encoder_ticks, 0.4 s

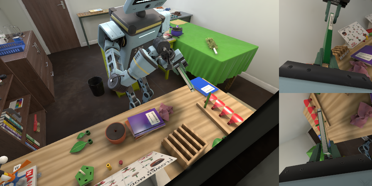R joints 83 33 -35 111 73 -94 -82, 526 -125 360, 34 51 -79, -51 -60 -61, 30. L joints 23 3 -22 121 45 -32 108, 488 4 263, 71 -70 9, -52 -61 -60, 16. Torso joints 447. Base. Camera 819 -727 796, -53 49 -69, 71 71 -4
2987,2424,1648,3311,2880,975,1117,30,2307,2085,1800,3428,2565,1683,3275,16,447,0,0,2048

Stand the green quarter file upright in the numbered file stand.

2973,2408,1627,3295,2851,998,1108,30,2307,2088,1797,3426,2573,1694,3270,0,447,0,0,2048
